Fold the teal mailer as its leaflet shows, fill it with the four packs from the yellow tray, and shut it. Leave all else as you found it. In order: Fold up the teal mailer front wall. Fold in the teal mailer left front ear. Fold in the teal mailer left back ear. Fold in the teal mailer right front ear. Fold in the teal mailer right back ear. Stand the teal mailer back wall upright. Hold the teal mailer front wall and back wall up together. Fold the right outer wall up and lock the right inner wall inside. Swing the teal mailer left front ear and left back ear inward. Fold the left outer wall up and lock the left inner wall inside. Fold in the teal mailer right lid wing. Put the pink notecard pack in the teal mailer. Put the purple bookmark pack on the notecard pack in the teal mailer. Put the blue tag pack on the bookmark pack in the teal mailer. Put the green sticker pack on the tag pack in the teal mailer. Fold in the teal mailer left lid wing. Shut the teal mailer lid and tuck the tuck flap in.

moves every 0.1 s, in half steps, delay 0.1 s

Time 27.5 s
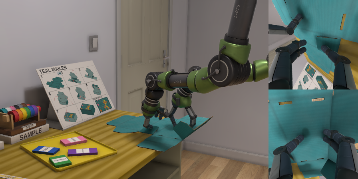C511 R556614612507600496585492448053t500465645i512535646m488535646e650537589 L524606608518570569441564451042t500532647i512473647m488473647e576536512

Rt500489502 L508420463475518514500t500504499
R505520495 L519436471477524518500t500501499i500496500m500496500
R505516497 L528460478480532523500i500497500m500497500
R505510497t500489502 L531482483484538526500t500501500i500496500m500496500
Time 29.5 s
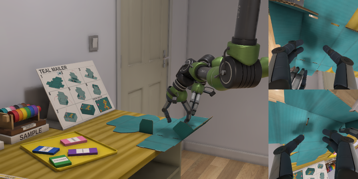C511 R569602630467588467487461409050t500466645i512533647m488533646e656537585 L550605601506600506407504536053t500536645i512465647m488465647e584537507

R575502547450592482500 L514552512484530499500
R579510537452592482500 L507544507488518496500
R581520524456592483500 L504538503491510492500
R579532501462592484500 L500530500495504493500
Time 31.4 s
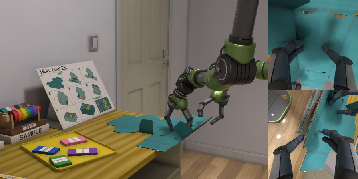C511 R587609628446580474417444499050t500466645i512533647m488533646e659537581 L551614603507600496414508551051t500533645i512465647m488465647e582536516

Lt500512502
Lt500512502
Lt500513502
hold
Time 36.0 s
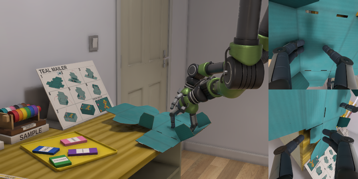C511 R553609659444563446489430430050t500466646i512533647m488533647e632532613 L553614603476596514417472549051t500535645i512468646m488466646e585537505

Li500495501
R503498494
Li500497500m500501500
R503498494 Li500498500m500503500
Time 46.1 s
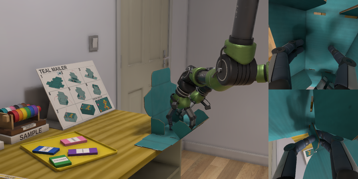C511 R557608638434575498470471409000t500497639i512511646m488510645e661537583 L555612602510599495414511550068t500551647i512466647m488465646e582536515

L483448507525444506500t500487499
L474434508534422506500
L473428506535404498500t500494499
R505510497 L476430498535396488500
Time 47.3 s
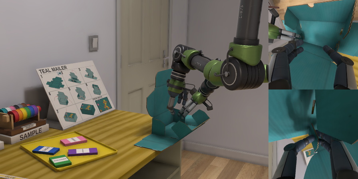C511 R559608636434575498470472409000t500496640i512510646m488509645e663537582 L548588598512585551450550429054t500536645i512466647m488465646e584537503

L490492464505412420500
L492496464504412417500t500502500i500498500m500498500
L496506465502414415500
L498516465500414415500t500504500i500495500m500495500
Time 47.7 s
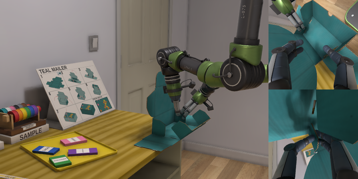C511 R560608636434575498470472409000t500496640i512510646m488509645e664536582 L547586593520576562513561422055t500537645i512465647m488465646e584537502

L499526467498416415500
L501534470496416414500t500505500i500495500m500495500
L503538470494418416500t500505500i500495500m500495500
Ri500484492 L505536472495424422500
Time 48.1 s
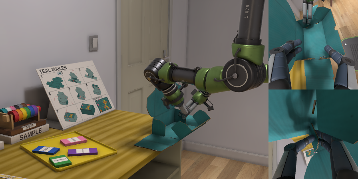C511 R560608636434575498470472409000t500496640i512510646m488509645e664536582 L546590588522566572571539442065t500541645i512460647m488460646e585537501

L504528478496438437500i500498500
L503520484497456455500
L504512490498476473500
L503506494
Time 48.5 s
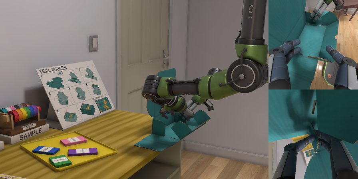C511 R560608636434575498470472409000t500496640i512510646m488509645e664536582 L547595585519561577595509470070t500544645i512457647m488457646e587537499

L502502498501496496500
hold
hold
Rt500506498i500483491
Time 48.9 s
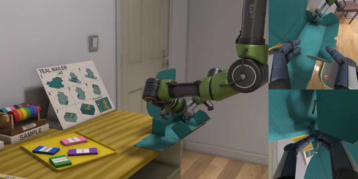C511 R560608636434575498470472409000t500496640i512510646m488509645e664536582 L547595584518560578596506473070t500544645i512457647m488457646e588537498

Lt500505501i500494501m500495501
Lt500523499i500477499m500477499
Lt500543491i500457492m500457492
Lt500549482i500454485m500454485
Li500463483m500464483
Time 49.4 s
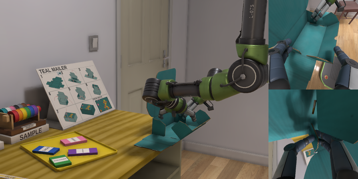C511 R560608636434575498470472409000t500496640i512510646m488509645e664536582 L547595584518560578596506472126t500576642i512425644m488425644e588537498

Lt500519488i500480487m500480488
hold
hold
L502508500500502502500m500499499
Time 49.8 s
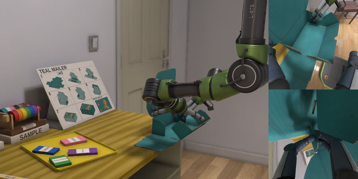C511 R560608636434575498470472409000t500496640i512510646m488509645e664536582 L547595584518560578596506472126t500603627i512399629m488398629e588537498

Rt500503500i500485492m500489496 L504518503502506502500t500495504i500504503m500505503
Rt500501501i500486493m500491497 L505530507503510505500t500498502i500501501m500501501
Rt500500501i500487493m500492497 L507540509505514507500t500496503i500503503m500502502
Rt500499501i500488493m500493497 L507544509505514507500t500497502i500505503m500505503
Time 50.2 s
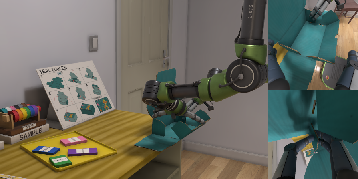C511 R560608636434575498470472409000t500495641i512510646m488509645e664536582 L547598585520560578595508469126t500601629i512401631m488400630e587537499

Rt500499501i500489494m500493498 L507544509503514507500i500504502m500504502
Ri500490494m500494498 L505538505t500497501i500503501m500503501
Rt500500501i500491495m500495498 L504532501t500499500i500498498m500499499
Rt500500501 L502524498t500498501i500502501m500502501
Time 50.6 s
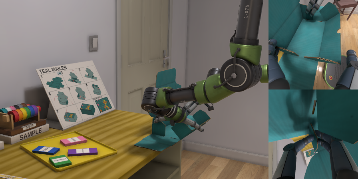C511 R560609636434575498470472409000t500494641i512509645m488509645e664536582 L548605587524559577592511463126t500597631i512405634m488404633e583537502

Ri500492496m500496499 L503518496t500495504i500506504m500506504
Lt500492505i500508505m500509505
L501510496t500495503i500507504m500507504
L498506498497498495500t500493504i500511506m500510506
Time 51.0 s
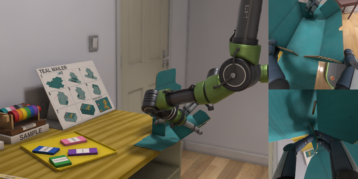C511 R560609636434575498470472409000t500493642i512509645m488509645e664536582 L548607587523559578592514463126t500591635i512406633m488406633e582537503

Rt500502500 L496504497t500493503i500511506m500510506
L496502497495496493500t500494503
L494502497t500495503i500510506m500510506
L494502497497496493500m500509505
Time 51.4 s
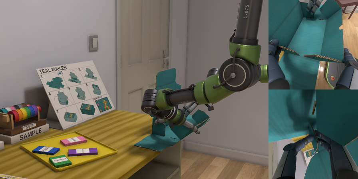C511 R560609636434575498470471409000t500493642i512509645m488509645e664536582 L547607587522559578592514464126t500586638i512410635m488409636e582537503

L494502497497496493500t500496502
L494502497t500496502i500508504m500508504
L492502497497496493500t500496502i500508504
L492502497497496493500
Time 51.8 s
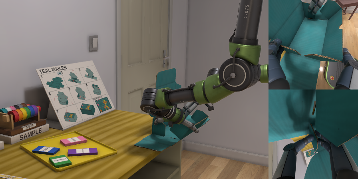C511 R560609636434575498470471409000t500493642i512509645m488509645e664536582 L546606587521559578593513465126t500584639i512414638m488414638e582537503

L492502497t500497502m500505503
L492502499497496491500i500505503m500505503
L490502498495496491500t500497502
L490504500495494491500t500497502i500504503m500505503
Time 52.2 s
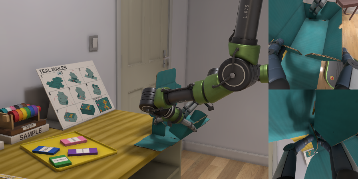C511 R560609636434575498470471409000t500493642i512509645m488509646e664536582 L545605587521559578593512466126t500582640i512418641m488418641e581537503

L490504500495494491500t500496502i500504502
L489504502493494491500t500493503i500507504m500508504
R502504498 L489504504494494489500t500487506i500512506m500513506
R502502498 L489506506492494488500t500484508i500515507m500516507
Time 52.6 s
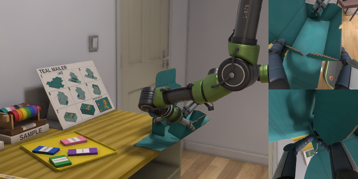C511 R560609636434575498470471409000t500493642i512509645m488509646e664536582 L544604587520560578594511467126t500577643i512423644m488422643e581537503

R502500498i500494498m500497499 L491506507492494487500t500484505i500516504m500517505
R502498498t500501500i500498499m500499500 L493508505492494487500
R502496498t500499500i500501500m500501500 L495508505492496487500i500510502m500512503
R500494500t500498500i500502500m500502500 L497510504492496487500t500495501i500508502m500511503
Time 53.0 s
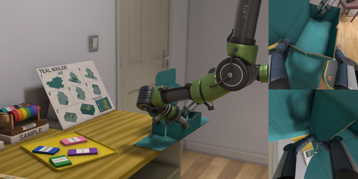C511 R560608636435576498470472409000t500493642i512510645m488509646e664536582 L541604588519560578595508471112t500562648i512435647m488431647e580537504

R500490500t500497500i500503500m500503500 L497510504i500508501m500511502
R502472498 L500512502494498487500t500495500i500507501
R506450499498500500500i500501500 L502512502m500510502
R511422510492498497500t500497501i500502500m500503500 Lt500495500i500506501m500510502
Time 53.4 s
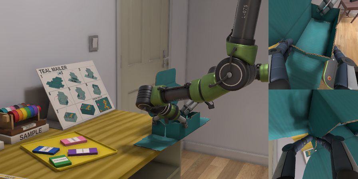C511 R561606635435576498470471409005t500490643i512512646m488512646e664536581 L541603588518561577596507472107t500561648i512439648m488433647e579537504

R512398524481496493500t500496502 Lt500494500i500506501m500511502
R509386546468492487500t500495503i500503501m500503501
R502386561458488483500t500496502 L502512500t500493501i500507501m500512502
R489404567462488484500t500497501 Lt500493501m500513502
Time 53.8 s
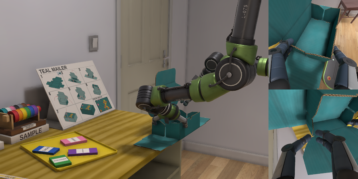C511 R563590640438578488470463412012t500485645i512515646m488515646e663536581 L541603589518561577596506472107t500560647i512440648m488433646e579537504

R479426563472490487500
R481454552483494493500 Li500507501
R492476537t500497500i500503500m500502500 Lt500492501m500513503
R515496519494498499500m500503500
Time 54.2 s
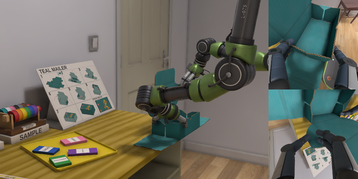C511 R560579649444579473471452417015t500483645i512515646m488516647e650537590 L541603589518561577596506472106t500561647i512442648m488434646e579537504

R541510507492498499500t500499500i500501500m500502499
R570526506480496499500
R593542513468492499500t500499500i500501500
R605554528458490497500t500499500i500501500
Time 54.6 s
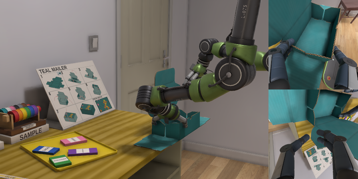C511 R567581651446577467472446420019t500481645i512517646m488518646e649537591 L541603589518561577596506472106t500560647i512442648m488433646e579537504

R611564539456490497500
R609568551460490497500m500500501
R606570558466492498500
R590562556472494497500
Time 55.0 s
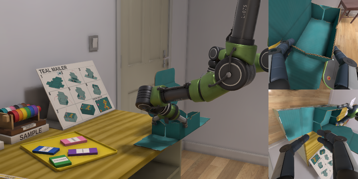C511 R585591657449568447476429434021t500480645i512518646m488518647e647537596 L541603589518561577596506472105t500560647i512442648m488433646e579537504

R572550544480496499500
R546532528488498498500
hold
R508506503498500498500
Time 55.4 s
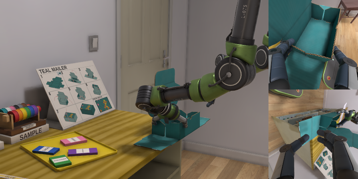C511 R596599664450561438477422442021t500480645i512518646m488518647e646536606 L541603589518561577596506473105t500560647i512442648m488433646e579537504

hold
hold
hold
hold
hold
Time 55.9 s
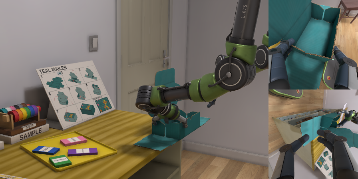C511 R596599664451561438476422442021t500480645i512518646m488518647e645535607 L541603589518561577596506472105t500560647i512442648m488433646e579537504

R498502502
hold
hold
hold
hold
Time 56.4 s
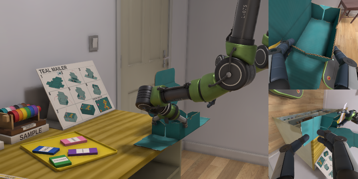C511 R596599664451561438476422442021t500480645i512518646m488518647e645535608 L541603589518561577596506472105t500560647i512442648m488433646e579537504

R501520496
R502544490
R505572485500502500500
R503588482
R498582477
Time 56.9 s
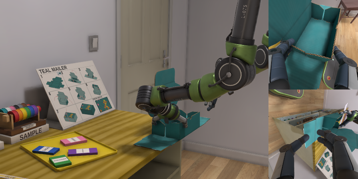C511 R596605663451561438476422442021t500480645i512518646m488518647e645535608 L541603589518561577596506472105t500560647i512442648m488433646e579537504

R490566474
R481538466
R476514462m500499500
R475490467t500504499i500497499m500496499
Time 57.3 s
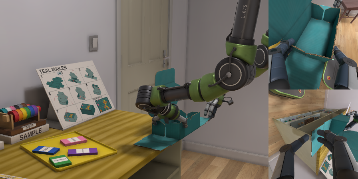C511 R595616659450561438476422442021t500480645i512518646m488518647e645535609 L541603589518561577596506472105t500560647i512442648m488433646e579537504

R477472480t500503500i500497500m500496500
R475468494t500504500i500496500m500496500
R473472504t500502500i500499500m500498500
R470478509502500498500t500506498i500496499m500495498
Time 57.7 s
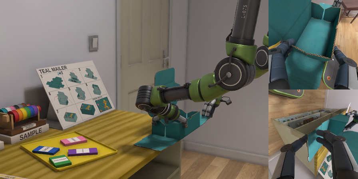C511 R591614655450561439476422442015t500483645i512516646m488515647e645536605 L541603588518561577596506473105t500560647i512442648m488433646e579537504

R467482513t500507497i500495498m500494497
R472484510t500510496i500493497m500492497
R481486505i500494498
R488488502t500507497i500494498m500495498
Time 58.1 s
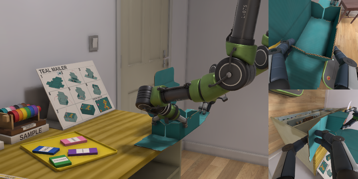C511 R587611657451562439475423441003t500490643i512511645m488509644e644535606 L541603589518561577596505473105t500560647i512443648m488433646e579537504

R492488499
R495482493502502500500 Lt500492500i500505500m500515502
R494470487502502498500t500506498
R492454476505502497500m500496499 Lt500491501
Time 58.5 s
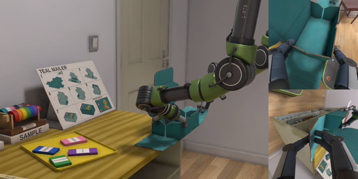C511 R585608657451562440475423441000t500491642i512510644m488507644e644536606 L541603589518561577596505474104t500560647i512444648m488433645e579537504

R485440467509502493500 Lt500490501i500506501m500516503
R479432456516502490500m500495498 Lm500517503
R472432449521502485500i500495498m500494498
R467436444525504484500i500495499
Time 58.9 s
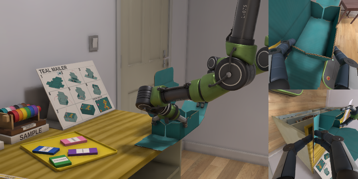C511 R584600654452567443472427438000t500492642i512509644m488507644e646537599 L541604589518561577596505473104t500560646i512444647m488433645e579537504

R462440439527504482500
R458448434527504482500
R457454432527504482500i500495498m500493497
R455464430527506484500m500492497
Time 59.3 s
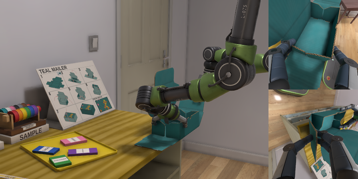C511 R578591645458579455464440429000t500492642i512509645m488508645e650537591 L541604589518561577596505473103t500559646i512445648m488433645e579537505

R455472432525506484500
R460480439521504485500t500505499
R467486452516502488500m500491496
R479492470511502494500
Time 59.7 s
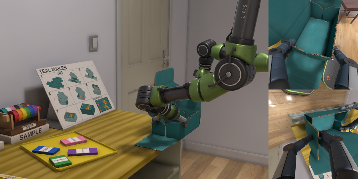C511 R572586635465588468457454422000t500492642i512508645m488508646e653537588 L541604589518561577596505473103t500559646i512445648m488433645e579537505

hold
hold
hold
Rm500489495
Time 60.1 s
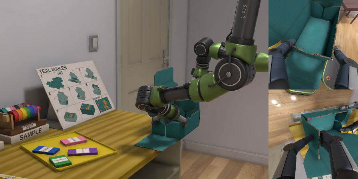C511 R570585631467590473455460420000t500493642i512508645m488509646e653537588 L541603589518561577596505473103t500559646i512445648m488433645e579537505

hold
R496500497496498501500t500503499i500496498m500490495
R495498495491496505500t500502500i500497499m500491495
R491494492486494510500t500501500i500498500m500495498
R489492492480492513500t500501500i500499500m500500501
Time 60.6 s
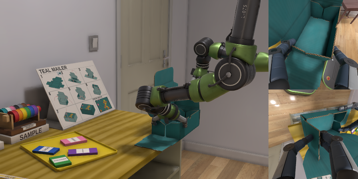C511 R569585630467589470456457421000t500492643i512509645m488509646e653537588 L541603589518561577596505473103t500559646i512445648m488433645e579537505

R488490490473492516500t500499500i500501500m500501500
R488490488468490519500t500497500i500502499m500502499
R488490488462490524500t500500499i500499499m500499499
R486492486455490529500t500501500i500500499m500500499
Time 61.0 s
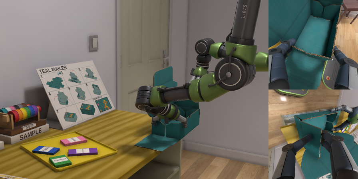C511 R568583629461582457464444426007t500488643i512512646m488512647e652537588 L540603588518561577596504473103t500559646i512445648m488433645e579537505

R485496483450492532500t500494501i500505499m500506499
R485502479450492532500t500492503i500506500m500507499
R487516482457494527500t500491503i500505499m500506498
R493530493t500494503
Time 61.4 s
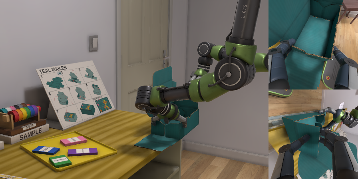C511 R567582626453562437477423441025t500480644i512523648m488521647e650537590 L540603588518561577596504473103t500558646i512444648m488432644e579537505

R499540504488498510500t500493502i500502498m500504499 Lt500491500i500507500
R506538513502500502500t500493501i500502500m500503501
R508534515509502497500t500489501i500504501m500504501
R506528513513502492500t500489501 Lt500492501i500504500
